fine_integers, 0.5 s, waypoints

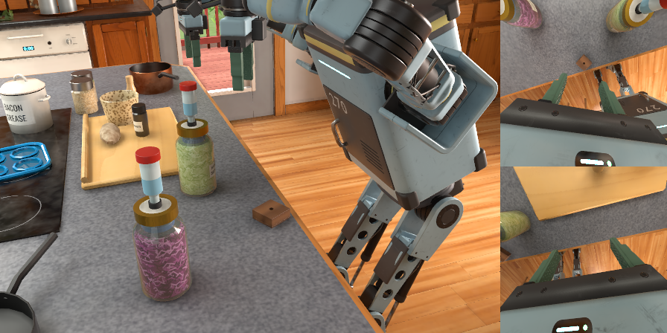R 448 -277 263, 0 -1 -100, 1 -100 1, 94. L 429 167 324, 0 0 -100, -52 -85 0, 60. Base. Camera 668 1030 592, -24 -86 -46, -96 29 -3
44785,-27717,26312,31353,92,65,9381,42893,16699,32390,-30230,8531,-75,5970,0,0,0

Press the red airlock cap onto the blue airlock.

done
